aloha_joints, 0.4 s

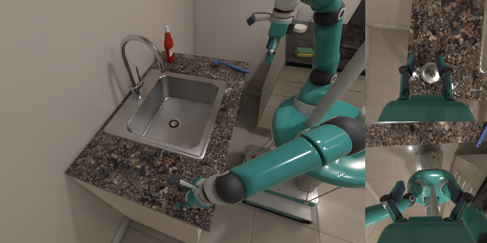R joints -51 32 51 -13 112 48, 369 45 1195, 0 0 -100, 0 -100 0, 96. L joints 41 25 70 10 46 -48, 540 591 968, 56 3 -83, 6 -100 0, 50. Torso joints 468. Camera 442 747 1583, 26 -58 -77, -94 -34 -6
[0.714, 0.444, 1.217, 0.178, 0.804, -0.842, 0.52, -0.887, 0.565, 0.894, -0.234, 1.950, 0.831, 1.00, 0.468]

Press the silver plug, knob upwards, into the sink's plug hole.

[0.717, 0.403, 1.276, 0.180, 0.783, -0.841, 0.52, -0.888, 0.561, 0.899, -0.234, 1.948, 0.832, 1.00, 0.468]
